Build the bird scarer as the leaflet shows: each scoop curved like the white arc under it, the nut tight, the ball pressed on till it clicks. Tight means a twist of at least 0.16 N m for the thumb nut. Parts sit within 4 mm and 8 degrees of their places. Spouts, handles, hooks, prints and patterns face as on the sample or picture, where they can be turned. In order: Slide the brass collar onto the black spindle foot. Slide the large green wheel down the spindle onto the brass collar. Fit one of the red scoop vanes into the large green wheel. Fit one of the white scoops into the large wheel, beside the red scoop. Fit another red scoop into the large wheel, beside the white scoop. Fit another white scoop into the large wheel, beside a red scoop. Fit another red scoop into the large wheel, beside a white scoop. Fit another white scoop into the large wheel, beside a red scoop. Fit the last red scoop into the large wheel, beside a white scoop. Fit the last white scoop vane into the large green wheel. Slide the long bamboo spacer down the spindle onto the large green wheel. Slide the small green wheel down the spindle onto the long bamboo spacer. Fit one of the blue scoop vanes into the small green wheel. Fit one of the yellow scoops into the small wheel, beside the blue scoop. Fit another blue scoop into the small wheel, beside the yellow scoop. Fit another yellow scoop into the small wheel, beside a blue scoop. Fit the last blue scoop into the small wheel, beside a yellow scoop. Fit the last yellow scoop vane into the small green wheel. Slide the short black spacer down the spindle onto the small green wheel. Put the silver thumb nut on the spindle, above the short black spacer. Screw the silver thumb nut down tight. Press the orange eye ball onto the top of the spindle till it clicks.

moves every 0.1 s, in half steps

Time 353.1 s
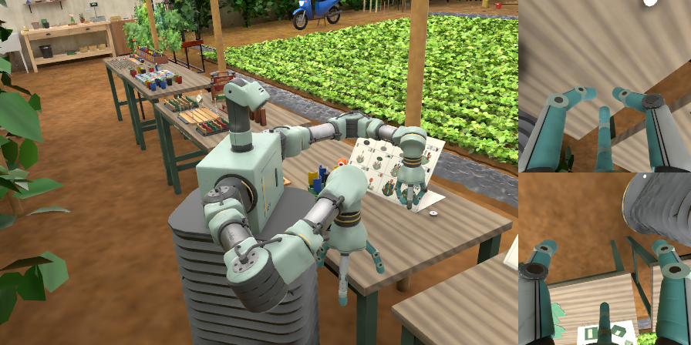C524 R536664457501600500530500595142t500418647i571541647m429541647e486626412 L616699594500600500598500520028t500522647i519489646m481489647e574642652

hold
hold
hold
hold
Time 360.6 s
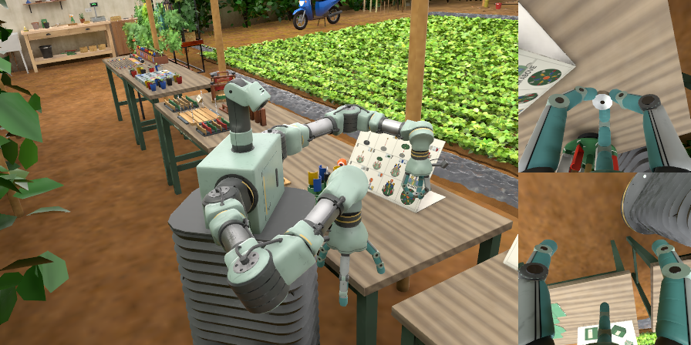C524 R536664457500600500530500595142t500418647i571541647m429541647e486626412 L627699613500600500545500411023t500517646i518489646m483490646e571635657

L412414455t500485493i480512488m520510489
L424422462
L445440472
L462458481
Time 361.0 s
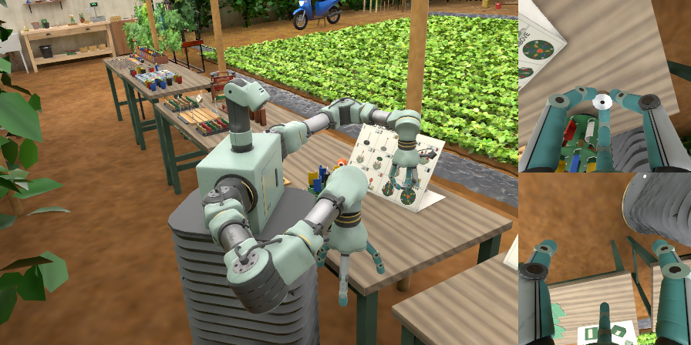C524 R536664457501600500530500595142t500418647i571541647m429541647e486626412 L614686606501600500545500411023t500517646i518490646m483490646e568630660

L479476492
L491488497
hold
hold
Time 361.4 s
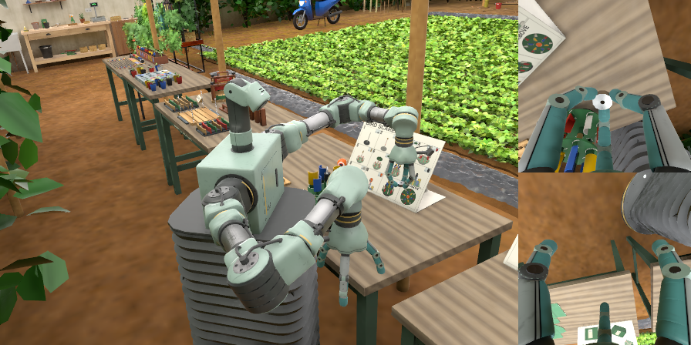C524 R536664457501600500530500595142t500418647i571541647m429541647e486626412 L611684605500600500545500411023t500517646i518490646m483490646e568628660

hold
Li479511488
hold
L500498500
hold
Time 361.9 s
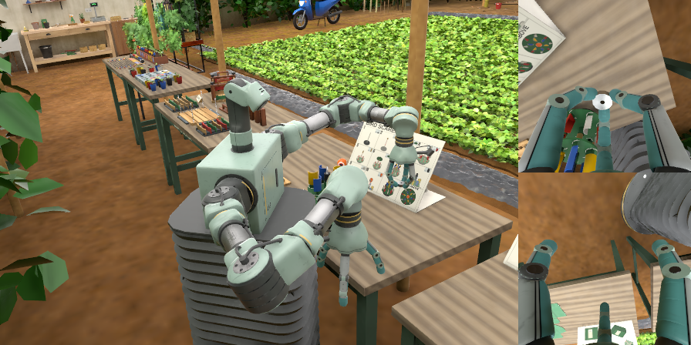C524 R536664457501600500530500595142t500418647i571541647m429541647e486626412 L611684604500600500545500411023t500517646i518490646m483490646e568628660

hold
L498498501
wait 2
B498502500
B491509500
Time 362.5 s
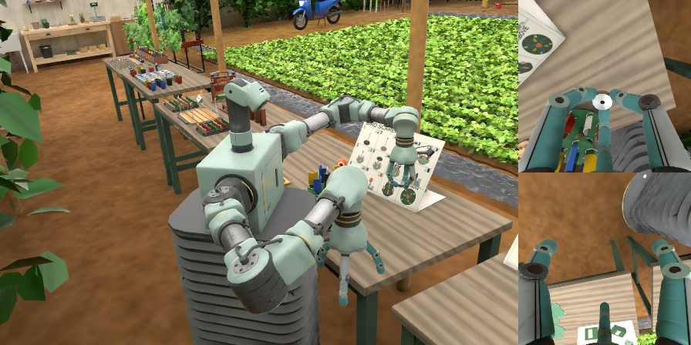C524 R536664457501600500530500595142t500418647i571541647m429541647e486626412 L612684605500600500545500411023t500517646i518490646m483490646e568628660

B481519500
B471530500
B463538500
Lt500488495i481509490m517508492 B457544500
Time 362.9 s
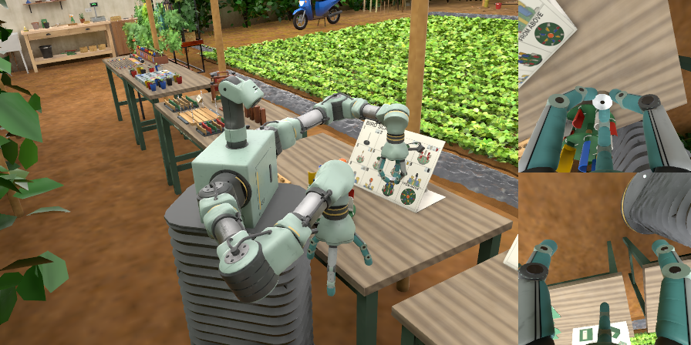C524 R530664470501600500531500595142t500418647i571541647m429541647e480625425 L605684617500600501545501411023t500517646i518490646m483490646e561629674

Lt500490496i484507492m514506494 B454547500
B454547500
Lm515507493 B457544500
B463539500
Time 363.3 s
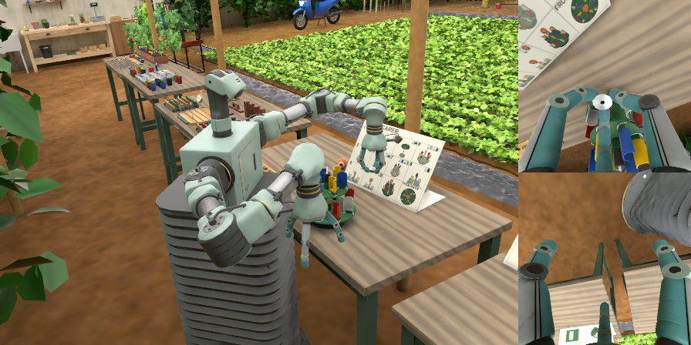C524 R518664494501600499530500595142t500418647i571541647m429541647e468626448 L593684642500600500545500411023t500517646i518489646m482489647e550628696

B470531500
B479522500
B489511500
hold
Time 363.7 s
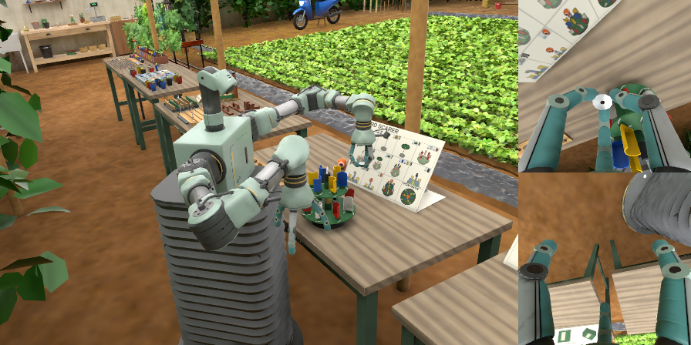C524 R512664507501600499530501595142t500418647i571541647m429541647e462626461 L587684654500600500545500411023t500517646i518489646m482489647e544628708

hold
hold
hold
hold
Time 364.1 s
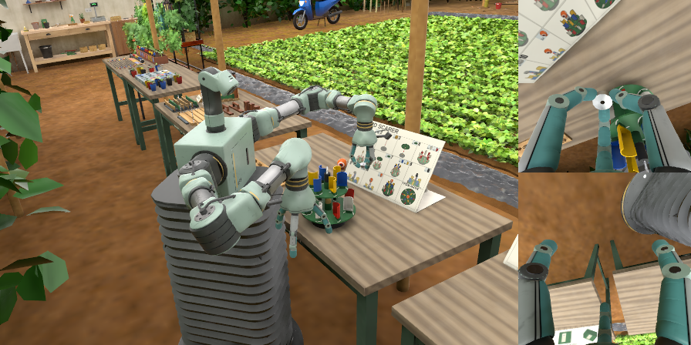C524 R512665505500600500530500595142t500418647i571541647m429541647e462626460 L588684652500600500545501411023t500517646i518489646m482489647e544629708

hold
hold
hold
hold
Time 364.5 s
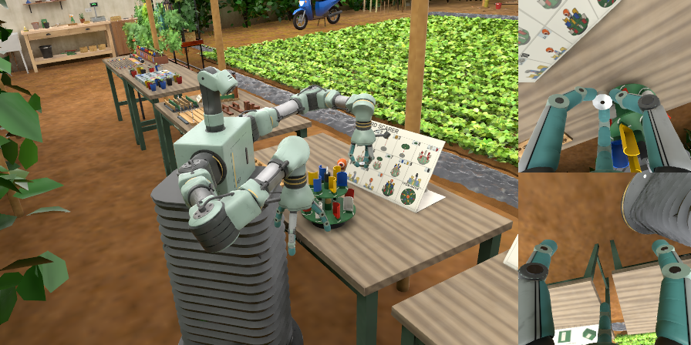C524 R512664506501600499530500595142t500418647i571541647m429541647e462626461 L587684653500600500545500411023t500517646i518489646m482489647e544628709

hold
hold
hold
L491490497
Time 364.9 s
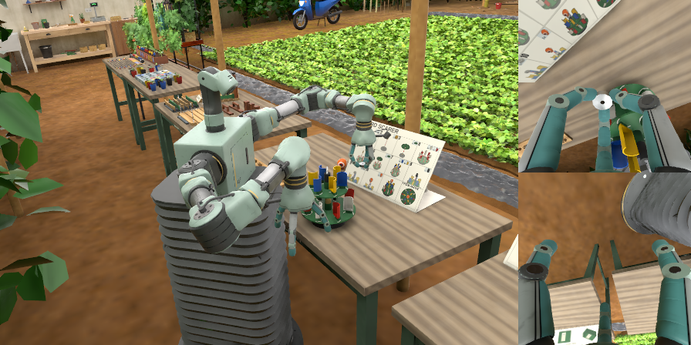C524 R512664506501600500530500595142t500418647i571541647m429541647e462626461 L588684653500600500545500411023t500517646i518489646m482489647e544628709

L482482491
L465468482
L450454474500498500500
L437446468500488500500
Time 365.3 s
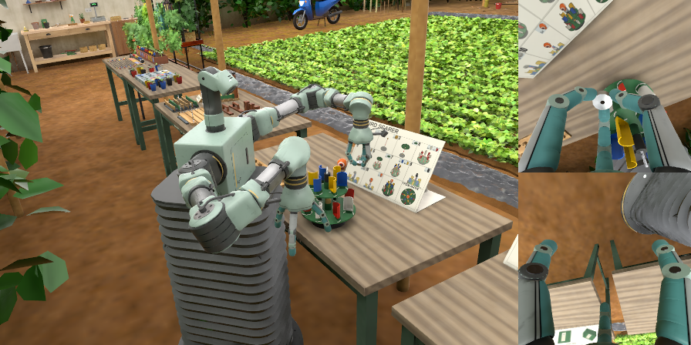C524 R512664506500600500530500595142t500418647i571541647m429541647e462626461 L583680651500600500545500411023t500517646i518489646m482489647e544627709

L434444467500476500500
L434450467500464500500i484509491m517507492
L439454469500458500500t500488494i482510489m519508490
L440460471500454500500t500486493i480511488m521509489
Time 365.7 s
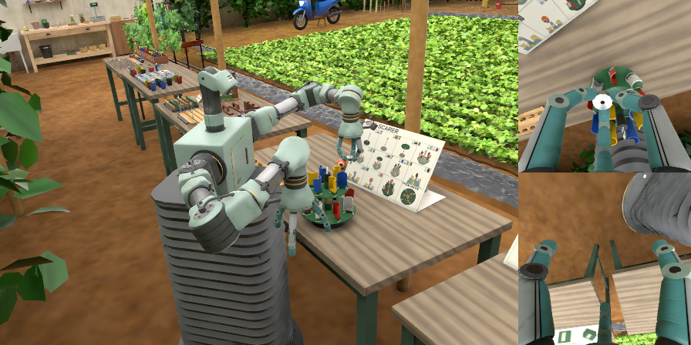C524 R512664506501600500530500595142t500418647i571541647m429541647e462626461 L573671645500600500560500420023t500517646i518489646m483489647e543624708

L440462471500454500500i479511488m521510488
L439464469500452500500
L438466470500452500500
L437468468498452501500
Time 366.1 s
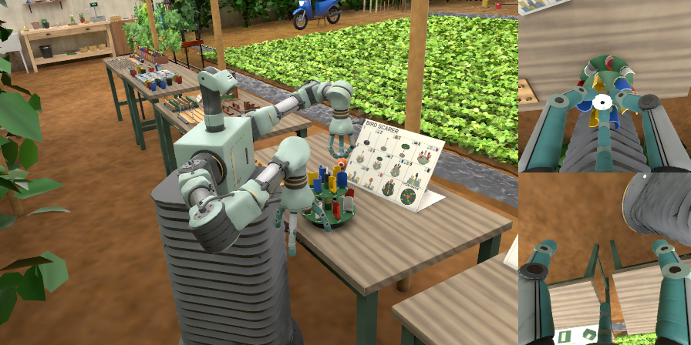C524 R512664506501600500530500595142t500418647i571541647m429541647e462626461 L563666640501600500579500439023t500517646i518489646m483489646e545622706

L438470470498454501500
L438474470499456503500
L443480472501462502500
L455492477501472502500
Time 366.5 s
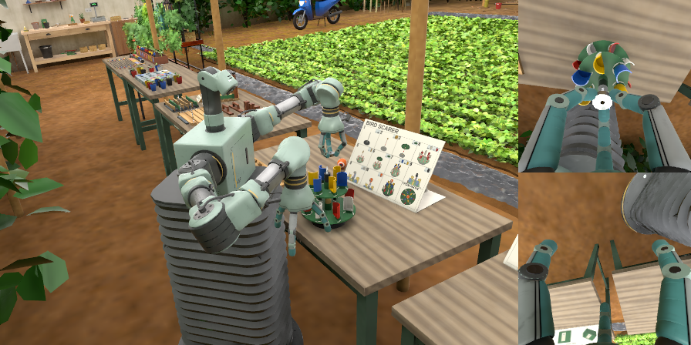C524 R512664506501600500530500595142t500418647i571541647m429541647e462626461 L553661635500600500592500461023t500517646i518489646m483489646e547621702

L470502485500484500500
hold
hold
L496498501
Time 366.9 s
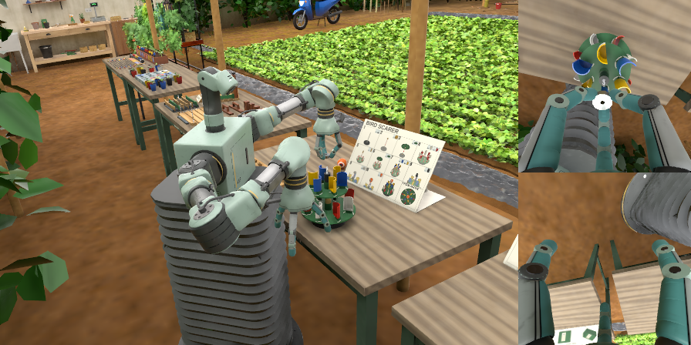C524 R512664506501600500530500595142t500418647i571541647m429541647e462626461 L549662633500600500595500468023t500517646i518489646m483489646e549622700

Lt500491496i484507492m515507493
hold
hold
hold
L500506500
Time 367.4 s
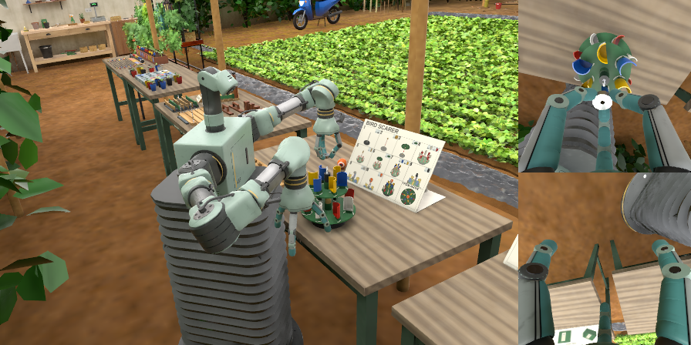C524 R512664506501600500530500595142t500418647i571541647m429541647e462626461 L549662633500600500595500468023t500517646i518489646m483489647e549622700

L501514502
L503528501
L503536501
L500534500
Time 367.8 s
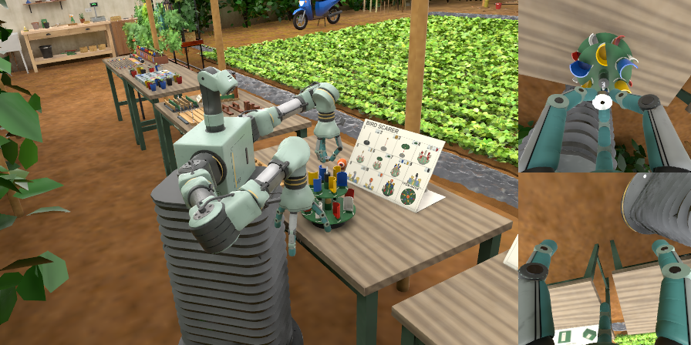C524 R512664506501600500530500595142t500418647i571541647m429541647e462626461 L549666633500600500595500468023t500517646i518489646m483489647e549624701

L500528500
L498520501
L498518501
L498514501
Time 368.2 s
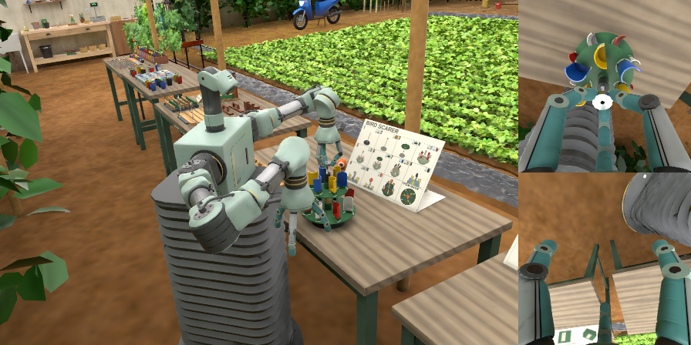C524 R512664506501600500530500595142t500418647i571541647m429541647e462626461 L550671632500600500595500468023t500517646i518489646m483489647e549627701

L498512501
hold
hold
hold
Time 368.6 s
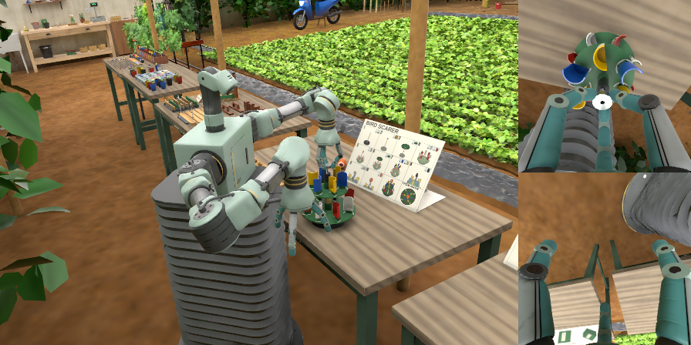C524 R512664506501600500530500595142t500418647i571541647m429541647e462626461 L550672632500600500595500468023t500517646i518489646m483489647e549628701

hold
L498508501
L498518501
L498524501
L498522501500506500500
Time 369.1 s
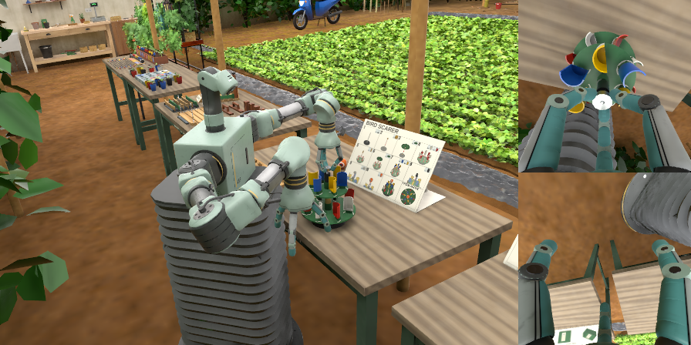C524 R512664506501600500530500595142t500418647i571541647m429541647e462626461 L550676632500600500595500468023t500517646i518489646m483489647e549629701

L498514501500542500500
L496506499500586500500
L496502499500620500500i483509492m517507492
L496502499500634500500t500489495i482511490m519508490
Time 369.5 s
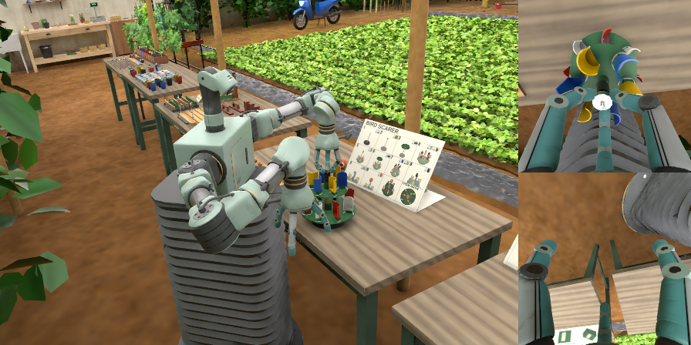C524 R512664506501600500530500595142t500418647i571541647m429541647e462626461 L549677632500600500570500428023t500517646i517488646m482490646e549629702

L496502499500638500500t500487494i480512489m521508489
L496502501500638500500i479513488m522509488
L496502501500638500500
L496502501500638500500
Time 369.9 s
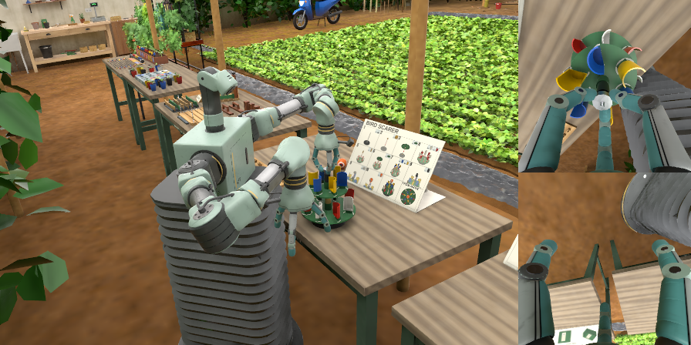C524 R512664506501600500530500595142t500418647i571541647m429541647e462626461 L549677632500600500498500400022t500516646i517488646m482491646e548625702

L497502503500638500500
L497502503500638500500i480513488m522507489
L499502503500638500500
L499502503500640500500
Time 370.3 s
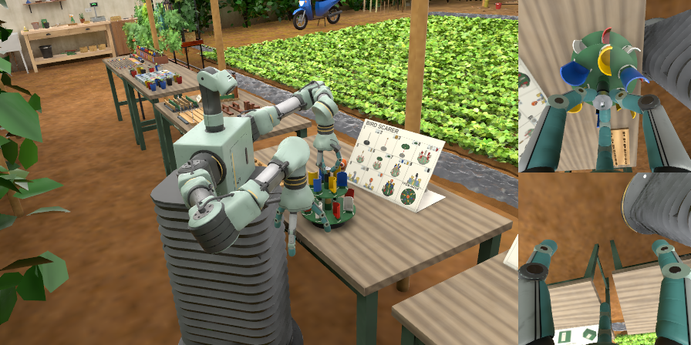C524 R512664506501600500530500595142t500418647i571541647m429541647e462626461 L548677632500600500427500431022t500516646i517488645m482491646e547622702

L499500504500640500500
L499502504500640500500
L501502504500638500500i481513488m523506488
L501502502500638500500
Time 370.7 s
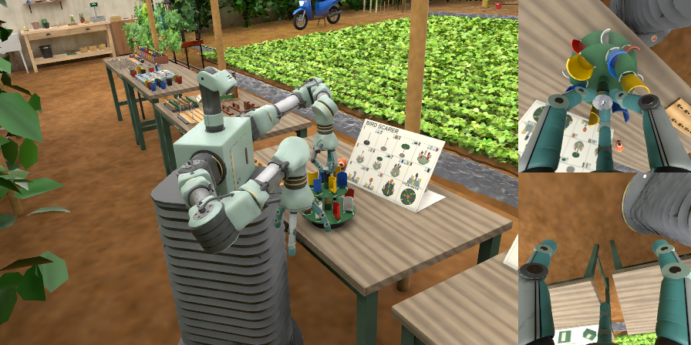C524 R512664506501600500530500595142t500418647i571541647m429541647e462626461 L548677633500600500400500504022t500517646i517489645m483491646e546619703

L501500502500638500500
L503500501500632500500t500489495i485510492m517506492
L502500499500594500500t500496499i495503498m506502498
L500502500500552500500t500501500i500499500m499500500
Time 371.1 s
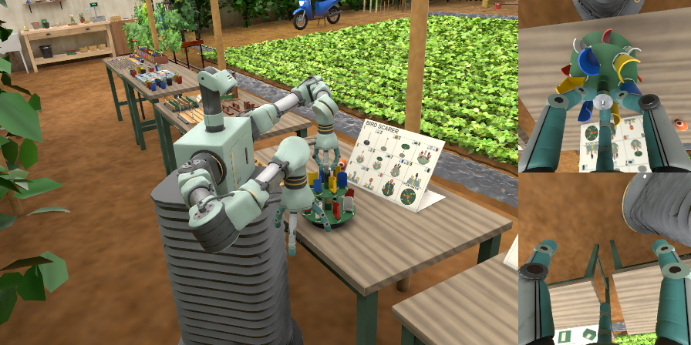C524 R512664506501600500530500595142t500418647i571541647m429541647e462626461 L549677633500600500425500566024t500518647i518489646m482491646e545617703

Lt500502500i501499500m498499500
Lt500503499i503498500m498497500
Lt500503499i503498500m497497500
Li503498500
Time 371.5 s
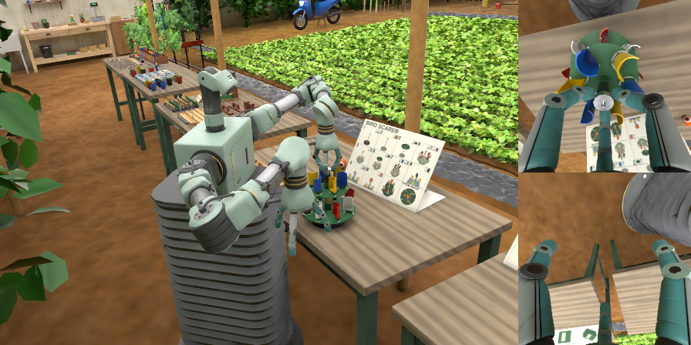C524 R512664506501600500530500595142t500418647i571541647m429541647e462626461 L549677633500600500428500569031t500521646i521487646m479489646e546617703

L498496501t500503500i501500500m499499500
L498496501500492500500t500503500
L497496499500456500500
L497498499500412500500i500501501
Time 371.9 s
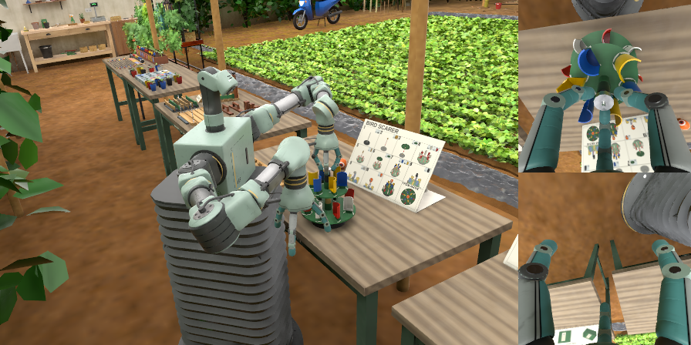C524 R512664506501600500530500595142t500418647i571541647m429541647e462626461 L549677633500600500420500560034t500525646i521487646m478488646e546617703

L497498499500378500500
L497498499500366500500m500499501
L497498499500362500500t500501500e505510496
L497498499499362498500
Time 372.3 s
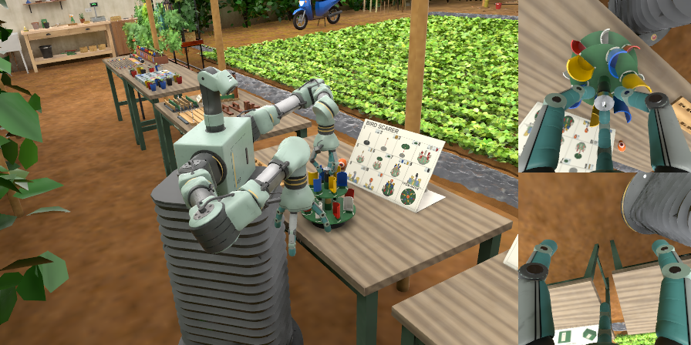C524 R512664506501600500530500595142t500418647i571541647m429541647e462626461 L549677633500600500401500487035t500525646i522488647m478487647e547619703

L497498499500362500500
L497498499500362500500
L499498498500362500500
L502498499500362500500
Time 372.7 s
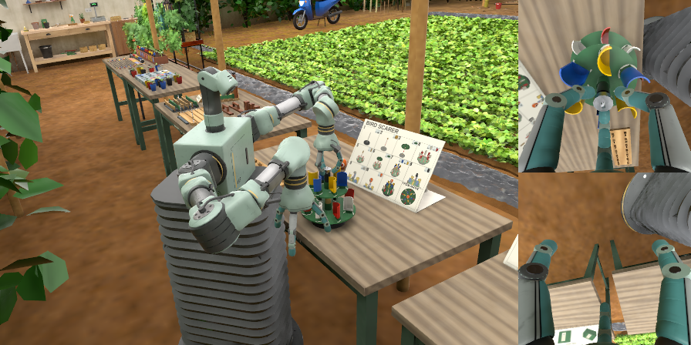C524 R512664506501600500530500595142t500418647i571541647m429541647e462626461 L549677632500600500441500420035t500526646i522488647m478487647e547622702

L502498499499362498500
L500498500500362500500
L500498500500362500500
L501498502500362500500
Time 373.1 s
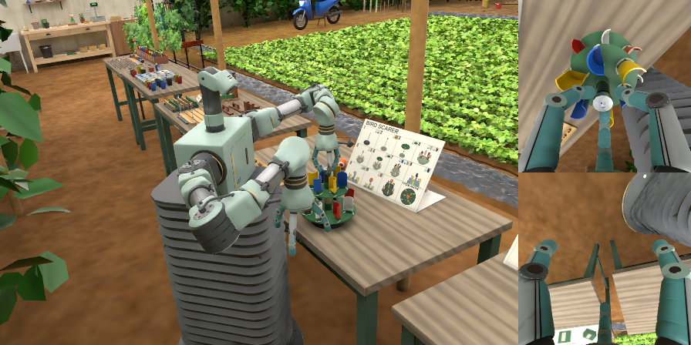C524 R512664506501600500530500595142t500418647i571541647m429541647e462626461 L549677632500600500517500401035t500526646i522488647m478487647e548625702

L501498502500362500500
L501498502502362499500
L499498503500362500500
L501498502500362500500
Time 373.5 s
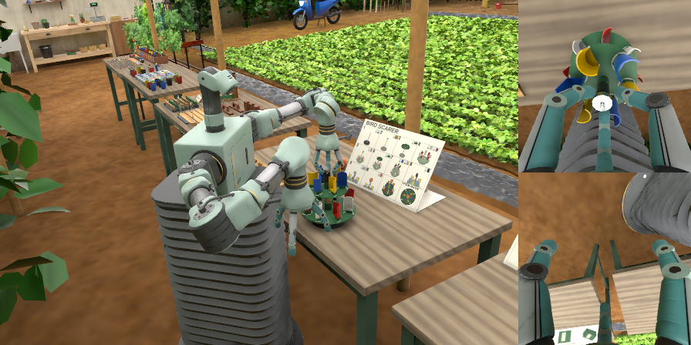C524 R512664506501600500530500595142t500418647i571541647m429541647e462626461 L550677632500600500582500443035t500526646i522488647m478487647e549629702

L499498504500362500500
L499498504500362500500
L499498503502364499500
L497498503500364500500
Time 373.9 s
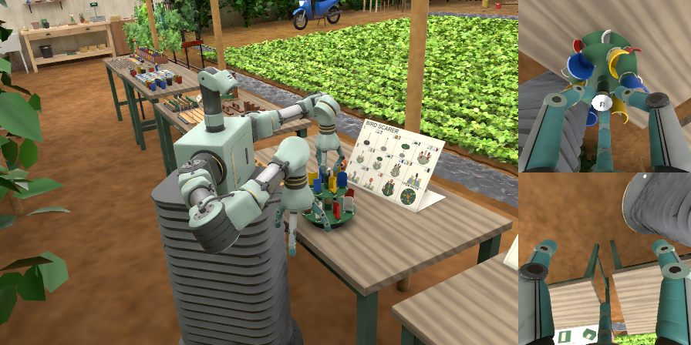C524 R512664506501600500530500595142t500418647i571541647m429541647e462626461 L550677633500600500598500520035t500526646i522488647m478487647e549633701

L497498503500362500500
L497498503500362500500
L497498503500362500500
L495498504500362500500
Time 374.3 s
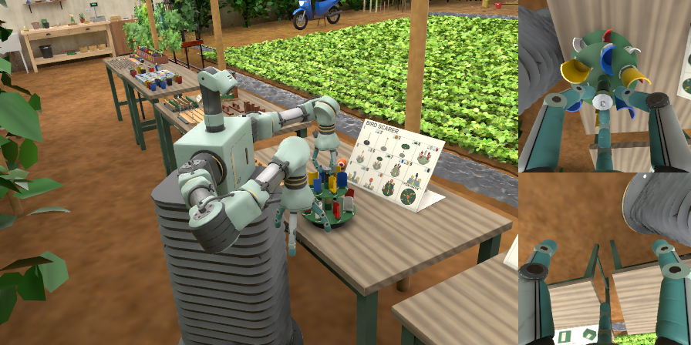C524 R512664506501600500530500595142t500418647i571541647m429541647e462626461 L550677633500600500554500584035t500526646i522488647m478487647e550638701

L494498502500362500500
L494498502500362500500
L496498499500364500500
L496498499500368500500t500497501i496502500m504503500
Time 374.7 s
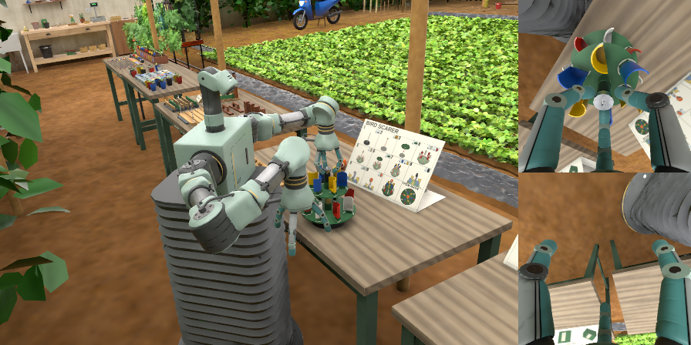C524 R512664506501600500530500595142t500418647i571541647m429541647e462626461 L549677633500600500477500597035t500526646i522488647m478487647e551643699

L497496499500398500500t500496501i495502500m505503500
L497494497500432500500t500496500i495502500m505503499
L499494498500468500500t500494500i499500500m506503500
Lt500494499m501501499
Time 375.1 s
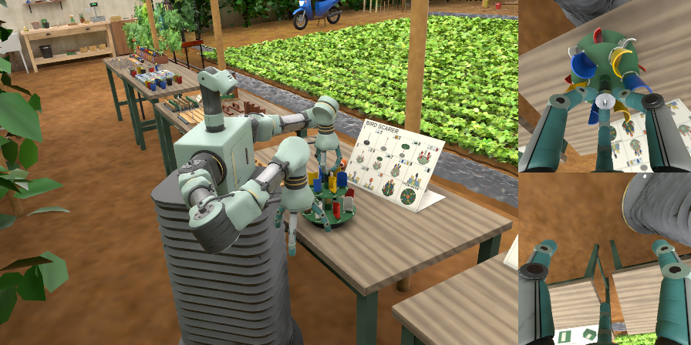C524 R512664506501600500530500595142t500418647i571541647m429541647e462626461 L549677633500600500441500581026t500521647i518489647m483489648e552646697

L498496501t500496499i495503498m505503498
L498496501500500500500t500491495i487508494m512508493
Lt500485492i480512489m519513488
L498496501500508500500t500487493i484510491m517511490
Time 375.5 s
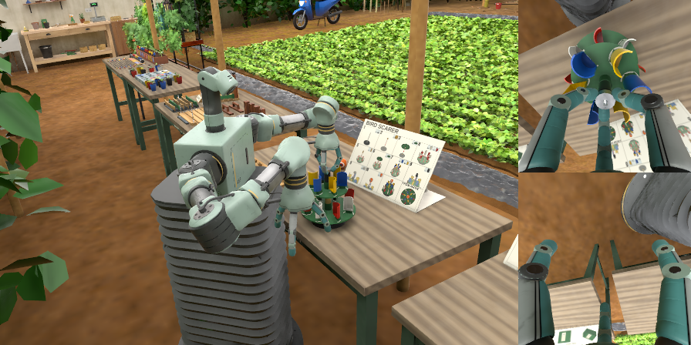C524 R512664506501600500530500595142t500418647i571541647m429541647e462626461 L549677633500600500441500581023t500520647i516490646m484490646e552646697

L498496501500544500500t500489495i487508493m514509492
L498496501500588500500m513509493
L498496501500622500500
L498496501500636500500
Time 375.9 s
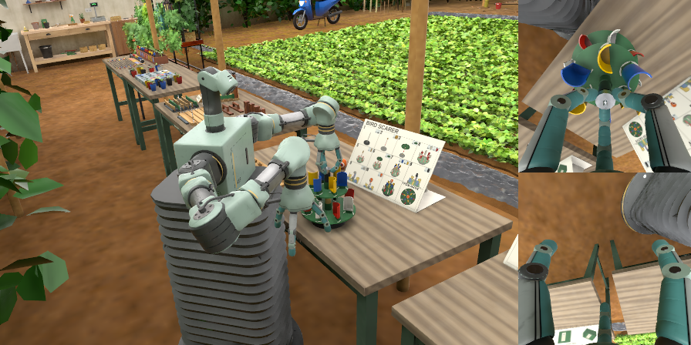C524 R512664506501600500530500595142t500418647i571541647m429541647e462626461 L549677633500600500486500599023t500521646i516490646m484491646e552643698

L498496501500640500500t500487495i487509493m515509492
L499494503500640500500t500488495m514509493
L499494503500640500500t500487494i486510492m515510491
L501496502500640500500t500485493i484511491m517511490
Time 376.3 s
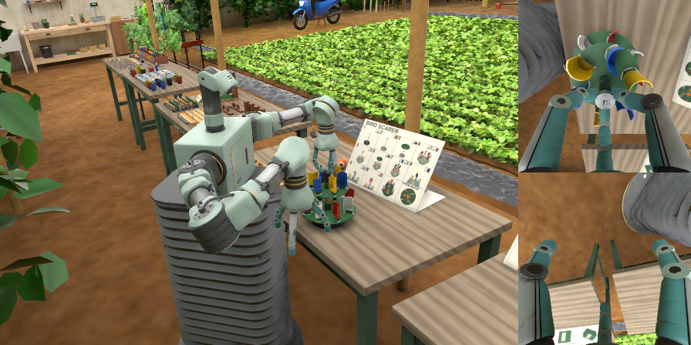C524 R512664506501600500530500595142t500418647i571541647m429541647e462626461 L549677633500600501563500578023t500520646i516490646m484490647e551637700

L500496500498640501500t500484492i482513489m519513488
L500496500498640501500
L500494500497640499500
L500494500499640498500
